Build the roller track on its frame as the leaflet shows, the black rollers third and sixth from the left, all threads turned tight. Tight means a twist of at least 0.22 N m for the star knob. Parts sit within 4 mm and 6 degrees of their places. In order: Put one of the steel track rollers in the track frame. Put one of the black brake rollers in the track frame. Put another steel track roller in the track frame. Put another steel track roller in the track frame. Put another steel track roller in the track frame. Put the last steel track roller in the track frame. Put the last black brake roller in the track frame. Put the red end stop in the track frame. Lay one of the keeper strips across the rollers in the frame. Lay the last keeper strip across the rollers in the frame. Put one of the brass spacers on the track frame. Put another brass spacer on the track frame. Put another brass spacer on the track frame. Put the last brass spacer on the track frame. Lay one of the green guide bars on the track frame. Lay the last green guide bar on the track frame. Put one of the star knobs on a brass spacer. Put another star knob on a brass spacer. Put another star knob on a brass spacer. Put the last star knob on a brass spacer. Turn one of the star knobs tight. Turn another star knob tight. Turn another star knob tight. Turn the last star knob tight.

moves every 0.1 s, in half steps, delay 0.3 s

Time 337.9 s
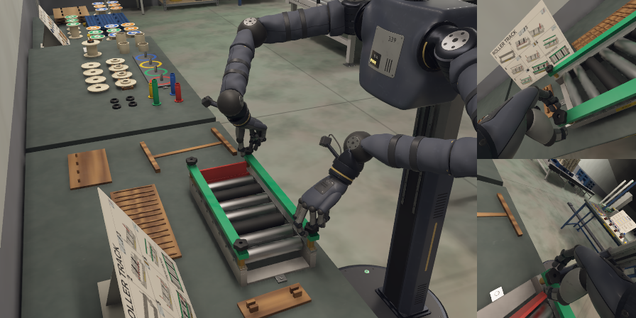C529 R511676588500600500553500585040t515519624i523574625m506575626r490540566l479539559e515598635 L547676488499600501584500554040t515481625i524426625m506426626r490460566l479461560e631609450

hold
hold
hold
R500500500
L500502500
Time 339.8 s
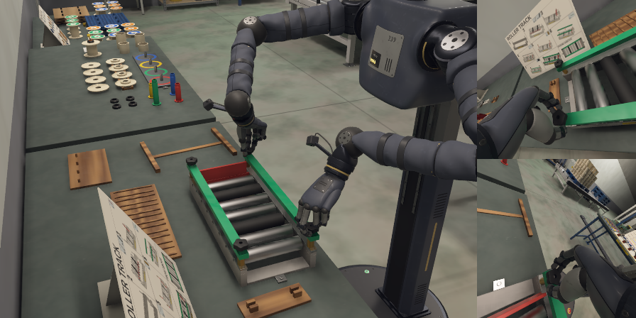C529 R510676589500600500546500589030t514522625i523568625m506567626r490540566l479539559e515597633 L546677488500600500579500562030t515478625i524433626m506433626r490460566l479461560e626614452

R500500500500576500500i499495499 L500498503502580501500i499508498r500500497l501500497e511442488
R500500500499568502500t502512497i499494498m500492497r500500497l501501497 L500500503502572501500t500488497r500500497l501499497e492444491
R499500502499562502500t502509498i499496499m500494498r500500497l501501497 L500498503502564501500
R500500503500556500500 L500498500500558500500t501492498i500506499m500504499r500500497l500500498
R500500503500552500500t502510498i499495499m500493498r500500497l500500498 L500498500500556500500r500500497l500500498
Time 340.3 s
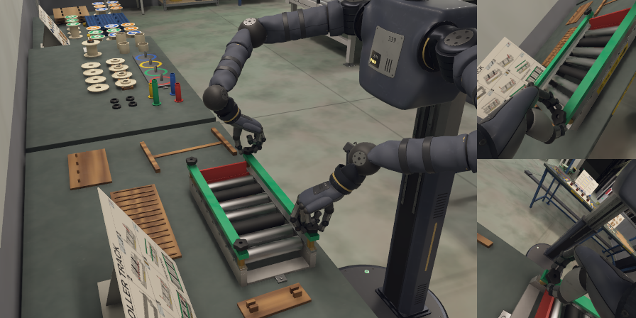C529 R511676588500600501597500525028t514525624i524568625m506567626r490540563l479539556e516601644 L547677488500600500598499480027t515474624i524431625m506433625r491460562l479461556e635597448

R499500502499550502500t502511498i499494499r500500497l500500498e508498542 L500498500500554500500l500500498e480490498
R500500503499554502500t502513497m499492497l500500498 L502500501500558500500r499499498l500499498
R500500503499560502500i499493498r500501498l500501498 L502500501500564500500e469502502
R500500503500564500500 L502498501501568498500
R502500501500572500500r499501498e521494561 L502498501501576498500t500491498m500505498r500499499l500499499
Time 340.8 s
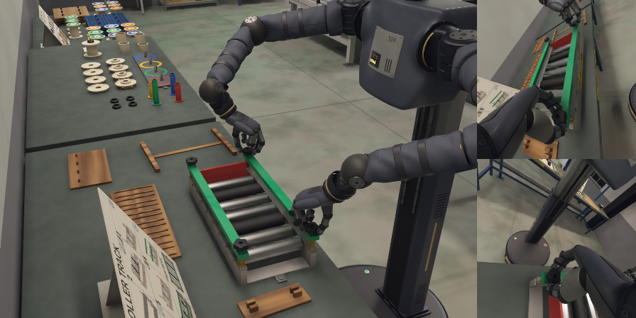C529 R510676588500600501598500480028t514525624i524568625m507567626r490540559l479540553e518602653 L546677488500600499578500437027t516474624i524431626m506432625r491460558l479460553e632594448

R500500500499588502500 L502500501500594500500
R500500503499598502500r499501499l500501499e533484577 L502498501500602500500
R500500503499592502500e528476562 L502498501500594500500m500504499r500498499l500499499
R500500503499582502500e520464544 L502498501500586500500
R500500503500572503500 L503498500498578499500
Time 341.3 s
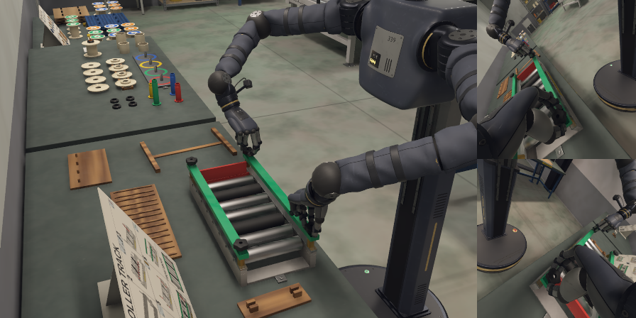C529 R510677588500600501560501420027t515525624i524568625m506567625r490541557l479541551e523601669 L546677488500600500515500401027t516474624i524431626m506433625r490459557l478459551e619597450

R502500501500564503500 L503498500498566499500
R503500503499558502500e513496519 L503498500498560499500
R504500501500554500500t501511498i499494499m501493498r500501499e520528526 L503498500498558499500
R504500501500560500500t500509498m501494498e526554525 L503498500498562499500e456494523
R503500500500568500500t501511498m500493498e528568519 L503498500500568500500
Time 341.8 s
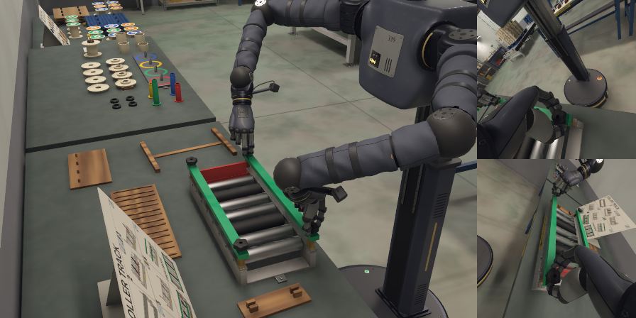C529 R510677588500600501494501400027t515525624i524568625m506567625r490542556l478542551e528593680 L546677489500600500445500416027t515475624i524432626m506433625r490457556l478458550e601600456

R503500500500572500500t502513497i499493498e529578512 L503498500500572500500
R502502501502582501500e524584494 L501498498500584500500
R502502501502598501500m500492497 L501500498499600502500
R502500501500594503500 L501500498497594500500
R500500500500576503500 L501498498498574499500e482484511
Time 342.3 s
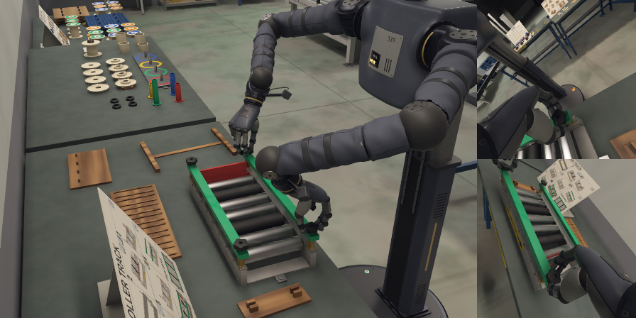C529 R510677588500600500432501427027t514525624i524568625m506567625r490543556l478542551e535611685 L546677489500600501403500475028t515475624i524432625m506433625r490457556l478458550e588598463

R501500498502548501500 L501498498500544500500
Rt501509498i499496499m500495498 L501498498500518500500t502489498i499505499
R503500500501504498500 Lt502487497i499506498m500504498
Rt502509498 Lt503486497m500505498
hold
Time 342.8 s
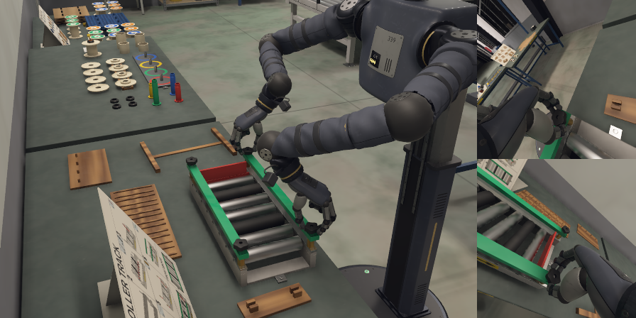C529 R510677588499600500403499475027t514525624i524568625m506566625r490543556l478542551e534622676 L546677489500600500405500531028t515476624i524432625m506433625r490457556l478458550e584596465

R503500500500498500500t501504500i499498500m500497500 L501498498500496500500t501494499i499503500m500502500
R503500500500496500500t499500500i500501500m500501500 L501498498500494500500t500501500i500500501m500499500
R503500500500490500500t500498500i500501500m500502500 L501498498500488500500t500502500i500498500m500498500
R503500500500480500500t500497500i500503500m500503500 L501498498500478500500t500503500i500497500m500497500
R501500498500462500500t500496500i500503500m500503500 L500498500500460500500t500503500i500495500m500496500
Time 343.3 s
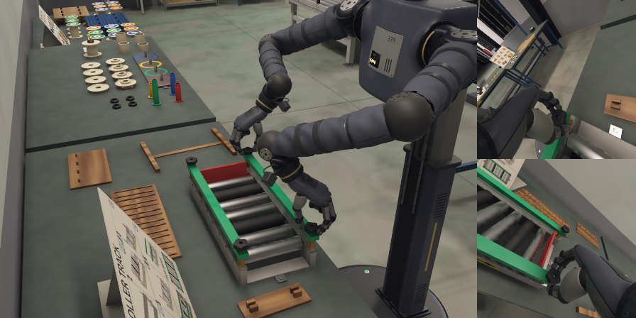C529 R510677588500600500403500475028t515524624i524569625m506567626r490543556l478542551e534622676 L547677489500600500405500531028t515476625i524432625m506433625r490457556l478458550e584596466

R501500498500442500500t500496500i500505500m500505500r500499502l500499502e505460537 L502500501500440500500t501504500i500495500m500494500r500502502l500501502
R500500500500422500500i500502500m500504499r500499503l500499503 L502502501500420503500t501502500r500501504l500501503e522508484
R502500501501408498500i500501500r500498507l501498506e501438535 L500500500500406503500r500503505l501502506
R500498500498410499500m500501500r500500505l501499504e487426518 L500498500500410500500m501499500r500501506l501501503
R498496499497426500500t501500500r500499503e476422500 L500500500501426498500
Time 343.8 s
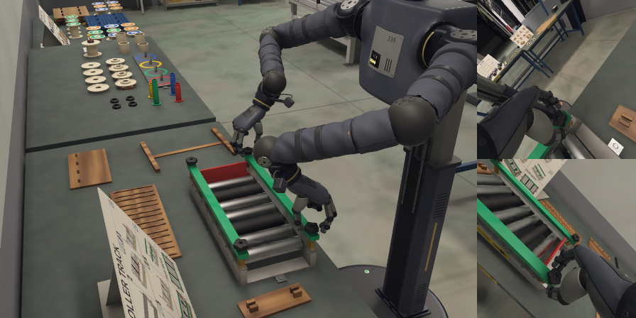C529 R511677588500600501418500442038t514520624i524574625m506573626r490542557l478541551e535617681 L547677489501600500400500495039t515481625i524427626m506427625r490458557l478459551e586597464

R497498500498440499500r500500502l500500502e472430486 L500502500502438501500r500500504l500500502
R497498500498444499500r500500502e475442480 L500500500502442501500
R496498502500444500500r500500502 L501500498502442501500r500500502
R499500502500444500500r500500502l500500502 L501500498500442500500l500500502
R500500500500444500500e487502481 L501500498500444500500
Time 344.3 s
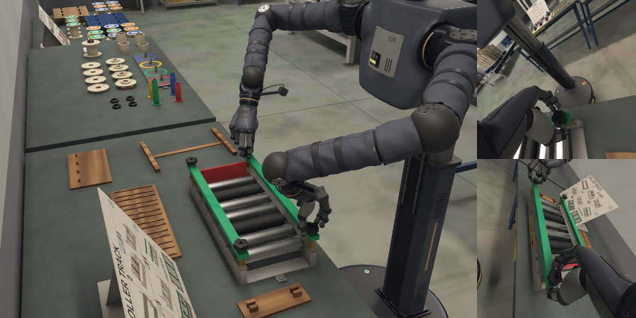C529 R511677588500600501476501403040t515519624i524574625m506575625r490541563l478540557e531599684 L547677489500600500429500430040t515481625i524426625m507425625r490460564l478460556e595599459

R500500500498442499500r500500502 L499498502502442501500
R501498498498426499500l501499501 L502500501499424502500
R503500500501408498500e474522445 L503500500499406502500l501501501e578488472
R501498498500398500500 L501498498502398501500
R500498497500396500500e465510416 L501500498502396501500
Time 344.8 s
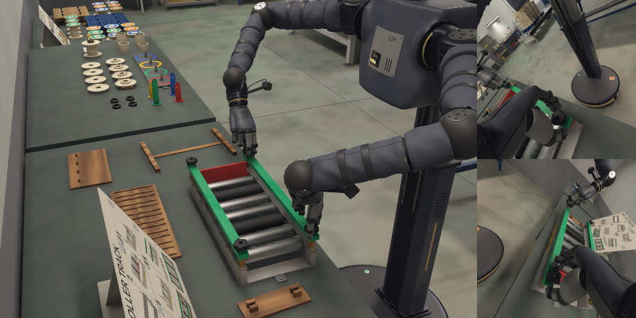C529 R510677589500600500530501404040t515519624i524574625m506575625r490541566l478540559e527596679 L546677489500600500478500402040t515481625i524426625m507425625r490460566l478460559e606599454

R501500498501412498500 L501500498500410503500e564476487
R500500500501430498500 L500498500500430503500
R500502503502440501500 L500498503500440500500
R499500502502444501500 L500500503500442500500
R499500502502448501500e488492453 L500500503500446500500
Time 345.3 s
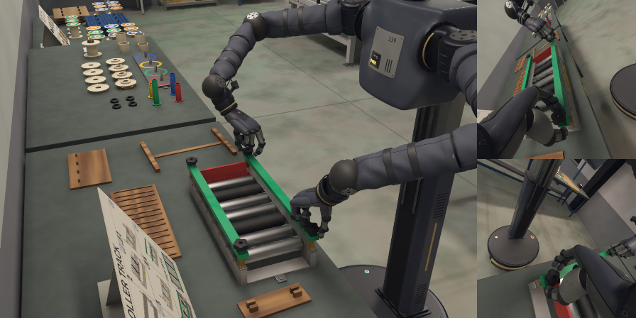C529 R511676588500600500592500461040t515519624i524574625m506575625r490541566l479539560e519600661 L547677488500600500562500421040t515481625i524426625m507425625r490460566l479461560e626595448

R500500500500450500500 L502500501500448500500
R500500500500450500500 L500500500500448500500e520522502
R500500500502448501500 L500500500500446500500e524536503
R500500500502440501500 L501500498500438500500e519544506
R500500500500430500500 L498498499499428502500e506550508
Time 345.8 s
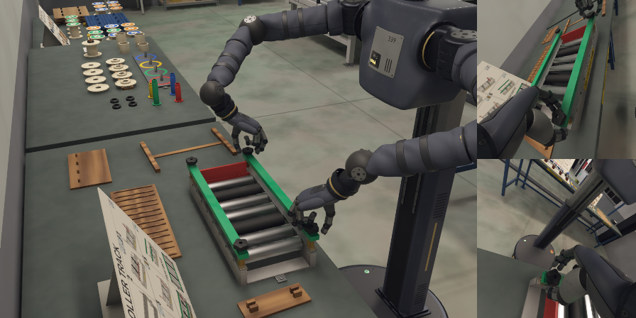C529 R511677588500600500599500511040t515519624i524574625m506575625r490541566l479539560e516600648 L547677489501600500592499462040t515481625i524426625m507425625r490460566l479461560e632592447

R500500500501422498500 L498500499499418502500e491556511
R500500500502412501500 L497500500499406502500
R500500500502408501500 L499500502499402502500
R500500500500420500500e499482477 L499498502497418500500
R500500500500444500500 L499498502498442499500
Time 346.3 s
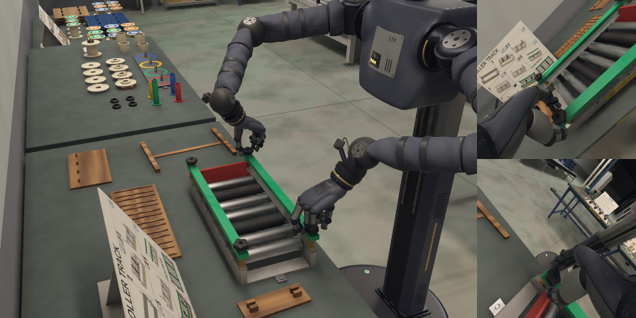C529 R511677588500600500573500569040t515519624i524574625m506575625r490541566l479539560e515598637 L547677488500600501596499527040t515481625i524426625m507425625r490460566l479461560e635604449

R500498500500472500500 L500500500498470499500
L502502501
R501500498
hold
Rt500505500i500495500m500495500 Lt500494500i500505500m500505500
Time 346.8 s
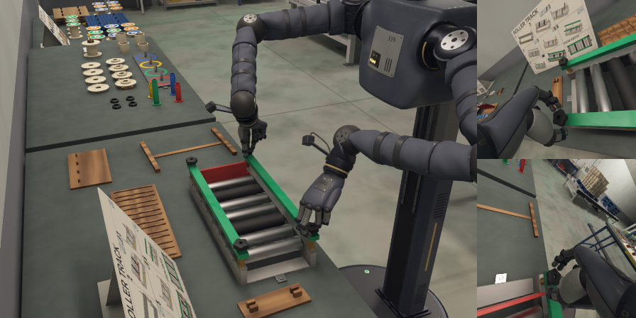C529 R511677588500600500528500596040t515519624i524574625m506575625r490541566l479539560e515595632 L547676488499600500568501573040t515481625i524426625m507425625r490460566l479461560e624615453

L500502500501502498500
R500500500500504500500t500505500i500495500m500495500 L500502500501504498500i500505500m500505500
R500500500500508500500t500504500i500495500m500495500 L500502500500508500500t500495500i500506500m500505500
R500500500500518500500t500499500i500495500m500495500 L500500500500518500500t499500500i500501500m500505500
R499500502500538500500i499500500m500495500 L502500501500538500500m500502500
